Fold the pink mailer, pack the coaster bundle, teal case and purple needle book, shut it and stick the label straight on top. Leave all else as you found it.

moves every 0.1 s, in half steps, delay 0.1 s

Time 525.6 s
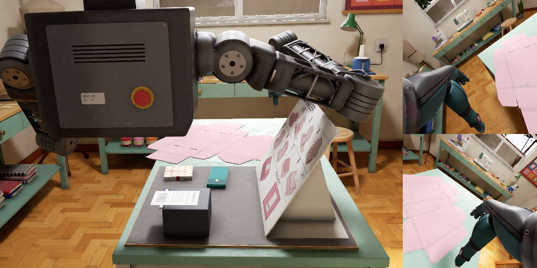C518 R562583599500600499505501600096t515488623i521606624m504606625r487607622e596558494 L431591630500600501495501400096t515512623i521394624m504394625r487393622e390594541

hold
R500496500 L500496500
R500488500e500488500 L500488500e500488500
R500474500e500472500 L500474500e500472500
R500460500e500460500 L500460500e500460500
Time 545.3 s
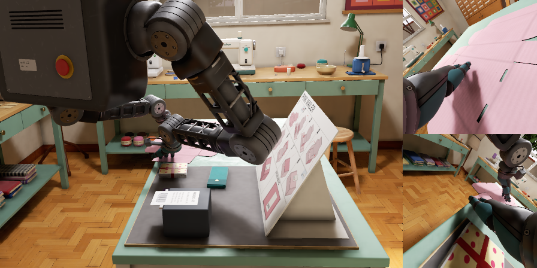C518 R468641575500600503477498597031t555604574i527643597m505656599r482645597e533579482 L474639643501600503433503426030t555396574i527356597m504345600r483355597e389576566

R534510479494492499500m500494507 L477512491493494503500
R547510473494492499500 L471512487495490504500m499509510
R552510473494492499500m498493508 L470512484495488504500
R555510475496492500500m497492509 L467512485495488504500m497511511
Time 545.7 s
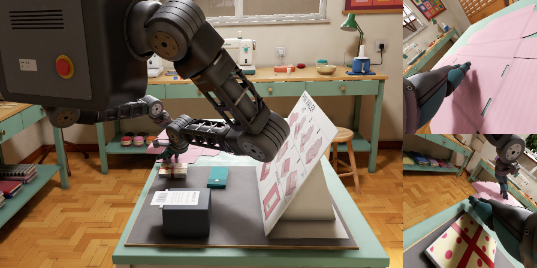C518 R474641572500600503472498596031t555604574i527644596m507656598r483645597e538577479 L471640642502600502436503424030t555396574i527356597m507344599r483355597e386578564

R558512479494492499500m496492510 L469514486495490504500m496511512
R560512483494492499500m495491510 L472514485495488504500m496512512
R559512487494492499500 L470514484494488506500m495512512
R564512492494494499500i500499501m494491510 L473514483494488506500m495513513
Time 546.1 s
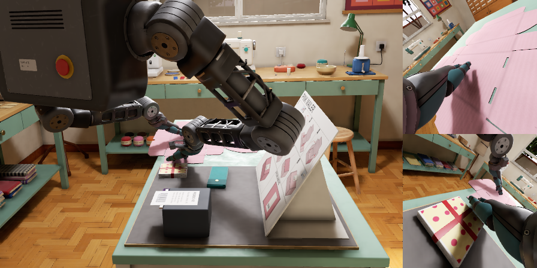C518 R485641569500600503464497593031t555604574i527644596m507656599r483645597e546571475 L466640639502600503441504420030t555396574i527356597m507345599r483355597e382580561

R566512496492494498500m494491510r499499501 L474516482492488505500
R574512501491492499500m493490511 L475516480492486505500m495513513
R580512507492492498500i500499501m493489511 L475516480492486505500
R564512507492496498500i500499502m492489512 L482516484492488505500m495514514
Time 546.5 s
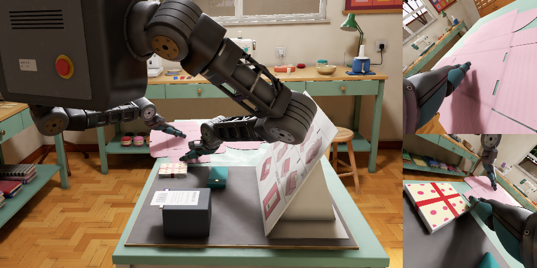C518 R498641571499600504457496590031t555604574i527643596m506656599r482645597e552565474 L463640637502600503447504416030t555396574i527356597m506345599r483355597e378582558

R532512498m493488512r500499501 Lm495514514
Ri499499501m493487513 Lm495515515
Ri499500500m493487513
R505514491m493486513 L490512494m494516516
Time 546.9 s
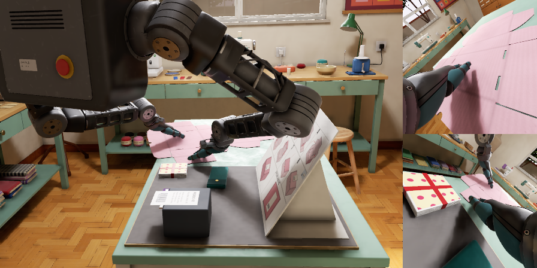C518 R503641572499600504455496589030t555604574i527643597m505655600r482644598e555561475 L462640636502600503449504414030t555396574i527356597m505345599r483355597e378583557

Ri499500500 L490482494492498505500
Rm493486513 L488444493m494517516
Ri501500500m493486514 L486428492496502500500
Ri501500500r501500500 L485432493504510493500m502500500
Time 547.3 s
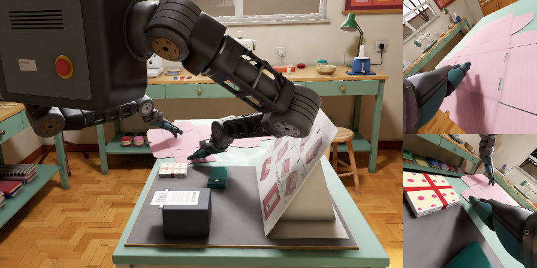C518 R503641572499600504455496589030t555604574i526643597m503655600r482644598e555561475 L460633635501600502449502414023t555396574i527356597m500360614r483355597e376583557

Rm495485514 L476456490509518489500m504491492
R507514493m495485514r500501500 L469474486512524484500m504489490
Rm495484515 L466482484515526483500m503491491
Rm496485515 L466484484516528482500m502493493
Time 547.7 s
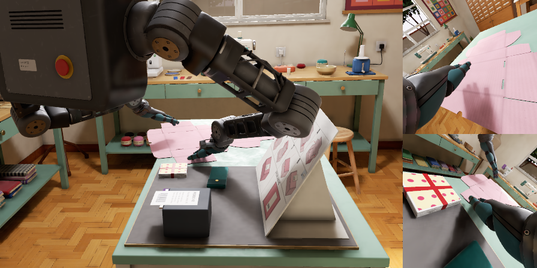C518 R503641572498600504455495589030t555604574i527643597m503654601r482645597e555561475 L455624633510599509438513423027t555396574i527356597m503352607r483355597e365582556

Rm496484515r500500499 L466484484516528482500m501496496
Rr500501498 L464484485516526482500
L464486485516526482500
Rm496484515r500501499 L466486484514528481500
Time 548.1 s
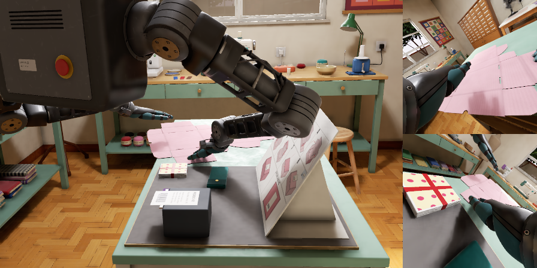C518 R503641572498600505455495589030t555604574i527643597m504654601r482644599e555561475 L449620630525595518427530439029t555396574i527356597m505347602r483355597e348578554

Rr500501498 L466484484514528481500
R508514491r500502497 L466484486516528482500
R508514491m497484515r500502497 L474492493510518487500
Rr500501498 L486498501
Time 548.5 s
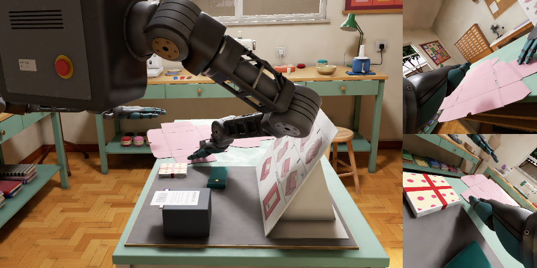C518 R503641572498600504455495589030t555604574i527643597m503654601r482644599e555561475 L442617627540589522422546458029t555396574i527356597m505347602r483355597e333565558

Rm497484515
Rr500501498
R505514491r500502497 L501500498
Rr500502496
Rm497484514r500503495
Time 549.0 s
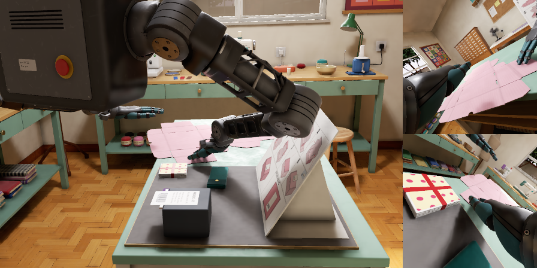C518 R503641573498600505455495589029t555604574i527643597m504653602r483643600e555561475 L441617628542588522422547459029t555396574i527356597m505347602r483355597e330560561

Rr499503495 L503500495
R508514491r499503494
Rr500500499
Rm497485513
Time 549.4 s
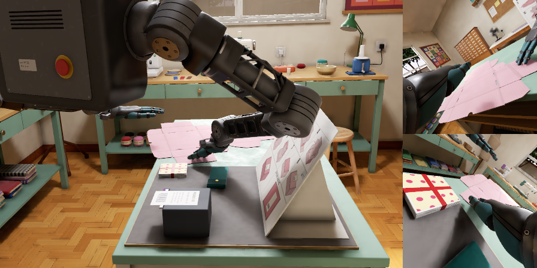C518 R503641573498600504456495589029t555604574i527643597m504653603r482644599e555561475 L442617627542588522422547459029t555396574i527356597m505347602r483355597e330561560

hold
Rr500502497 Lt502501501i500501501
Rr500503496 Lt516514508i499508508m500504504r500501502
Rm498486513 Lt523541526i497516515m500514512r501509509
Rr500503495 Lt507570542i495530523m499527518r503516515
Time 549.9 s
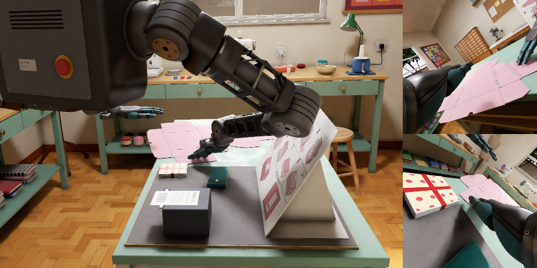C518 R503641573499600504456495589029t555604574i527643597m504652603r483642601e555561475 L442617627542588522422547459032t564402578i526361601m505349604r483355598e330561560

Rr500503495 Lt468590544i495531520m499535517r504526518
Rm497486513r499504495 Lt441581527i497522512m500529511r504528515
Rr499503494 Li499511505m500518506r502520509
Rr499504494 Lt475525498m500510502r501512504
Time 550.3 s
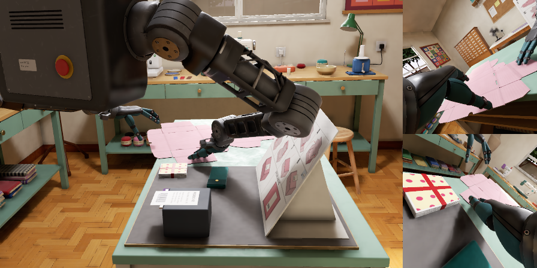C518 R503641572499600504456496590029t555604574i527643597m505653602r483644599e555561475 L442617627542588522422547459093t534497626i521393624m504386624r487385619e330561560

Rr500502497 Lt489509497r500505502
hold
R505506491 L501502498t495489501i500509501m500511500r500511501
R506488494r500502498 L501506498t498485501i500512501m500513500r500513500
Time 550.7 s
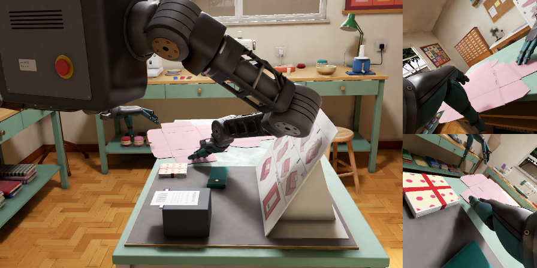C518 R503641572499600504456496590029t555604574i527643597m504653602r483644599e555561475 L442617627542588522422547459096t516512623i521395624m504393625r487393622e330561560

R506470499r500503496 L501508498t500486501i500514500m500512500
R503458502492504498500m499490509r500502497 L503508499i500511500m500512500r500511500
R502456513496506500500m500492507r500502497 L503506499t500492500i500512500m500512500r500512500
R500468531498510499500m502505496r500502497 L503506499t500491499i500513500m500512500r500512500
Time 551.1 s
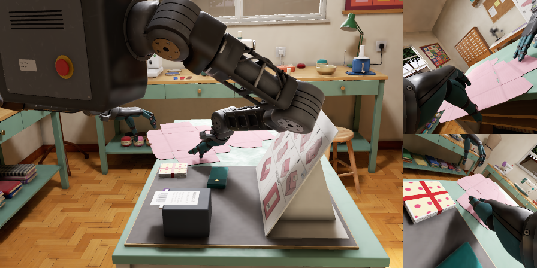C518 R504634572500600501457499590023t555604574i527643597m502640615r483644600e557559475 L442618627542588522422547459070t516496627i521411625m504410625r487409622e331561561

R499480544498514499500m502510491 L502506501t499500498i500505500m500511500r500511500
R499484551498516499500m502511490r499503496 L502506501t500492499i500505500m500505500r500505500
R501486552500516500500m501508492 L502506501t500498500m500504500r500504500
R503488553500516500500m501505494 L503508499t500497500
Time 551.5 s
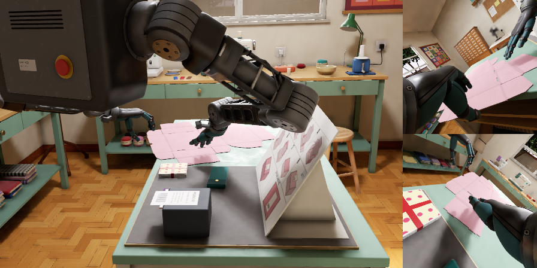C518 R504630581500600500466500594027t555604574i527643597m504649607r483643600e555560480 L442619627542588522422547459053t515489624i521421625m504421625r487421622e331561561

R503492553500516500500r500503496 L503508499i500501500m500501500
R501492555500516500500m500502498r500502497 L503506502t500494500i500503500m500501500
R501490555500516500500 L503506502t500498500i500501500
R501490555501516498500r500503496 L502506501t500495500i500503500m500502500
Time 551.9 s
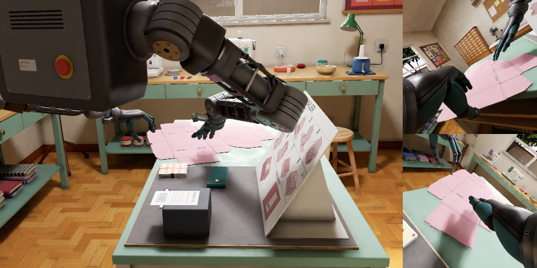C518 R504628593500600499478501597030t555604574i527643597m504653602r482643600e550562488 L443621627542588522422547459047t515486625i521424625m504423625r487422622e332562561

R501490555501518498500e476502544 L502506501t500499500i500499500m500499500
R501490555502518501500e476498544 L502506501m500499500
R501490555502516501500r500502497 L502508501
R501492555500516500500 L503508499
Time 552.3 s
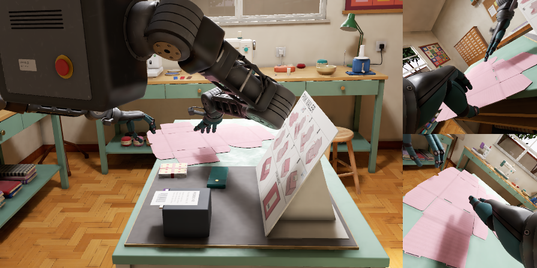C518 R504626604499600500490500599030t555604574i527643597m504653602r483644599e545563497 L444622628542588522422547459046t515484625i521424625m504423625r487422622e333562561

R500492554500516500500 L503508499
R501490555501518498500r499503496 L502506501
R501492548501514498500 L502504501
R500496526500508500500
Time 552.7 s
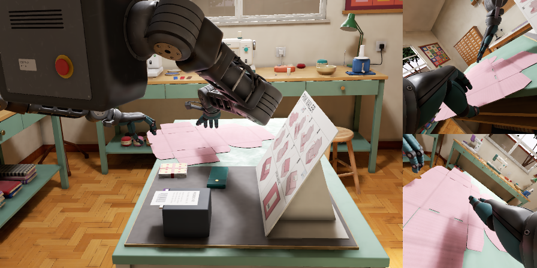C518 R504624615500600500502500600030t555604574i527643597m504653602r483643600e538562506 L444623628542588522422547459046t515484625i521423625m504422625r487422622e334562562

R500500507r500503496
Rr500502497 L501502498
Rr500503496
Rt502499501i500499501r500503497
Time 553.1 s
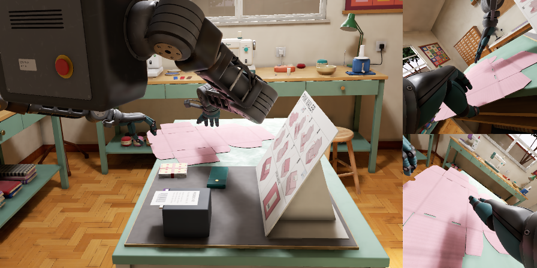C518 R504623617500600500504500600030t555604574i527643597m504653602r482643600e535562509 L444624628542588522422547459046t515484625i521423625m504422625r487422622e334562562

Rt516486509i498493508m500495505r500502497
Rt523459526i497483516m500486512r501494506
Rt506429543i495474521m500471519r503481516
Rt467410544i496474518m500461518r504470521
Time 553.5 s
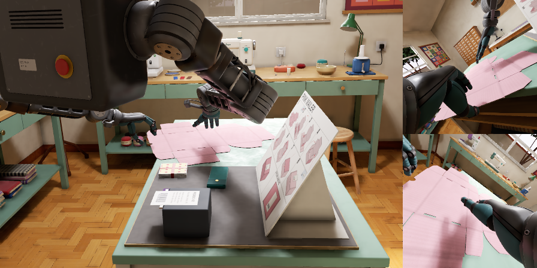C518 R504623617500600500504500600042t575582589i525633608m504644610r483642601e535562509 L444624628542588522422547459046t515484625i521423625m504422625r487422622e334562562

Rt445421526r504470517
Rt450449508i499487506m500482504r502481508
Rt475475498m500493501r501490503
Rt491490498
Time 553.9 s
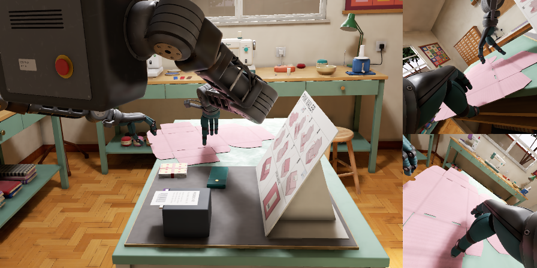C518 R504623617500600500504500600096t523493625i521609623m504609625r487609621e535562509 L444624628542588522422547459046t515484625i521423625m504422625r487422622e334562562

Rt494497499
R500510500t495501500i500498501m500497500r500497501 L503510499
R500538500i500498501 L513538501
R500558500 L521556504e533494534
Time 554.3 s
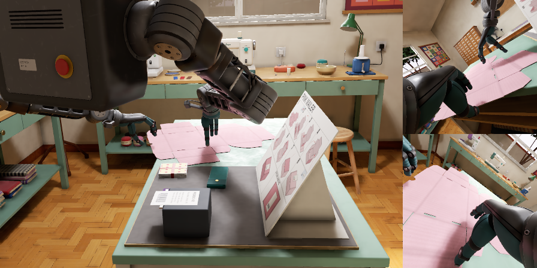C518 R504625618500600500504500600096t516489623i521606624m504606625r487606622e535562509 L445625628542588522422547459046t515484625i521423625m504422625r487422622e334562562

R500554500 L526548507e537490539
R499538502 L529528511e534500525
R500532500 L535512508e534522502
R500536496 L532504505e528532489
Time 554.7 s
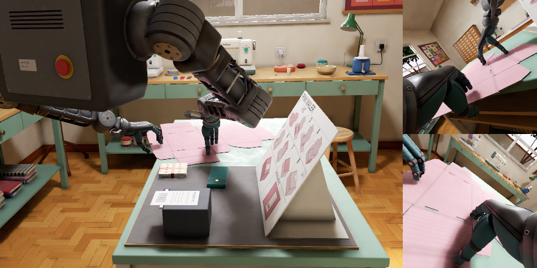C518 R504633619500600501504499600096t515489623i521604625m504601625r487605622e532565509 L451633629542588522422547459046t515484625i521423625m504422625r487422622e341562568

R499536490m500505501 L515502502e516522489
Rt500503501m499508502 Le505510496
Rt500505502
Rm500510502 L498500499
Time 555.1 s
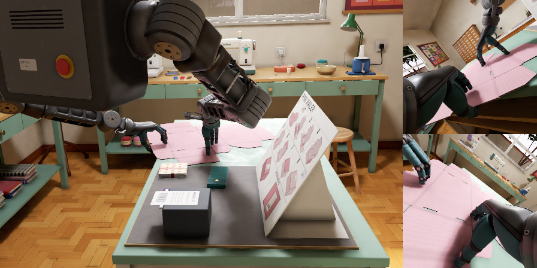C518 R504634619500600503504497600096t515486622i521604625m504598624r487605622e531565509 L454634630542588522422547459048t515485625i521423625m504422625r487422622e345566567

Rt500506502m500512502 Lt500497499
Rt500506502m500513501
Rt500507502m500515501
Rm500516500 L496500500t500497500
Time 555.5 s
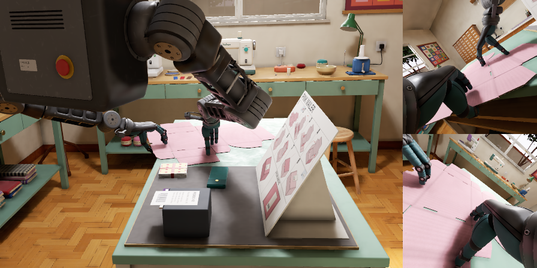C518 R504633619500600504504496600096t515487623i521604625m504599625r487605622e531566509 L454634630542588522422547459047t515484624i521423625m504422625r487422622e345566567

Rm500517500
Rt500507502m500517499
Rm500514499 L497498501
Rt501505501m500508499
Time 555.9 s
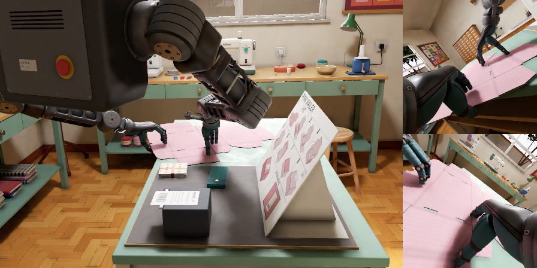C518 R504634619500600503504497600096t515487623i521604625m504611625r487605622e531566509 L454634630542588522422547459046t515484624i521423625m504422625r487422622e345566567

Rt501507502i500497501m500495501
Rt501511503i500494502m500490502 L499500497
Rt500513504m500487502 L508486486499502502500t499498500
Rt500510503i500497501m500488502 L516470477497502505500
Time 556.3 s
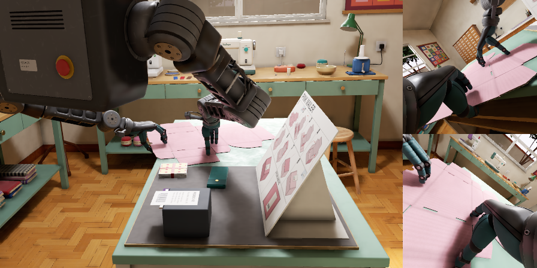C518 R504634620500600502504498600096t515486622i521602625m504614624r487605622e531565510 L454633630542588522422547459046t515484624i521423625m504422625r487422622e345566567

L526458481494502513500
Rt501514504i500497501m501489502 L533456492490502520500t502496500
L543458503487502525500t503495500
Rt502516504i500495501m501490502 L551464505485500528500t505491500
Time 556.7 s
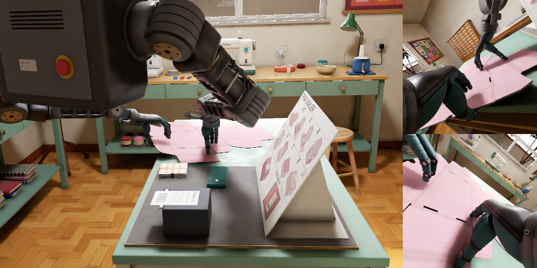C518 R504633620500600501504499600096t513486622i520602626m503611624r487605622e531565510 L458626628532593516417536459052t511490624i521423625m504422625r487422622e347572562

L561470507486500531500t506489500
Rt502513504i501497501 L565480509485502533500t506487500
L565490509486502527500t506488500
Rt501512503 L563496508490502520500t505489500
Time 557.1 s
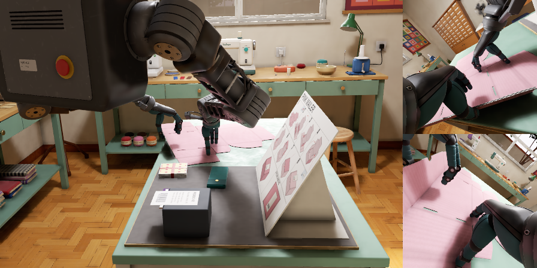C518 R504634620500600502504498600096t514487623i521602625m504611623r487605622e531565510 L468621631512599506411513457049t514487624i521423625m504422625r487422622e362572570

L562508505493502515500t504489499
Rt501514504i500496501 L560516506496502510500t504490499
Rt501516504i500495501m500489502 L553524505499500502500t504490499
Rt501517504 L546532502500500496500
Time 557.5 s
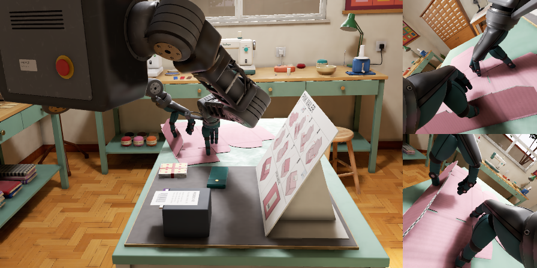C518 R504634620500600502504498600096t514487623i521601626m504611623r487605622e531565510 L480622634503600502410503458046t516484625i521423625m504422625r487422622e379569575

Rt501515504 L531528500501500494500
Rt501514503i500496501m501491502
Rt501512503i501498501 L508520491t503482499
Rt501509503i501499501 Lt502480498
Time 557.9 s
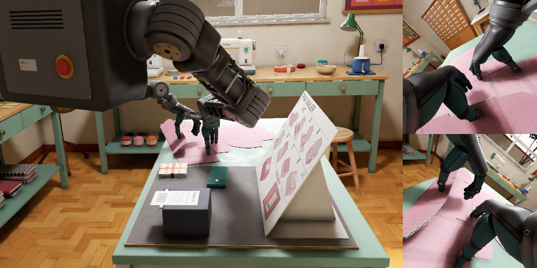C518 R504634620500600502504498600096t514487623i520601625m503609623r487605622e531565510 L484624635504600502410505457054t516492625i521423625m504422625r487422622e385568575

Rt502508502i501499500m501494502 Lt502478498
Rt502507502i501500500m501495502 Lt502477498
Rt502509503i501500500m501494502 Lt503475498
Rt501508503i501501500m501495502 L505520491t503474497
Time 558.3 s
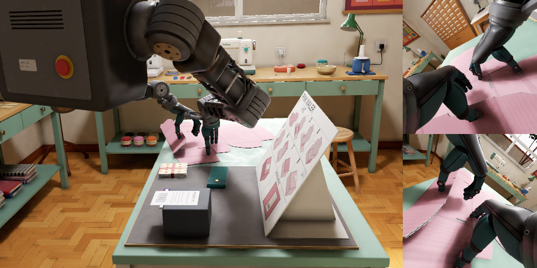C518 R504634620500600502504498600096t514486622i520601626m503608623r487605622e531565510 L484624635504600502410504457054t515492624i521423625m504422625r487422622e386568575

Rt501507502i501502500 L506522494503500495500t503473497
Rt501509503i501500500 L508526495502500492500t503471497
Rt501508503 L509530494504502490500t502470496
R501502494500500500500t502506502i501501500 L501502494499500502500t501468496
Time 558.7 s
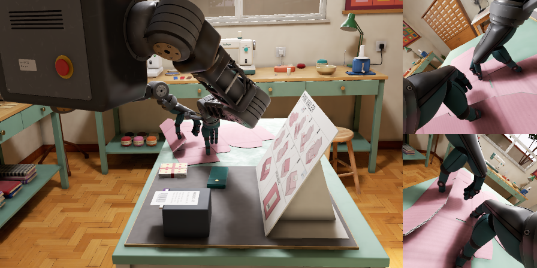C518 R504634620500600502504498600096t514487622i520601626m503608623r487605622e531565510 L484625636505600502410506457053t517491624i521423625m504422625r487422622e386568575

Lt501467495
Rm500497501 Lt502475495
R498506499 L502506497t503491497
Lt503496499
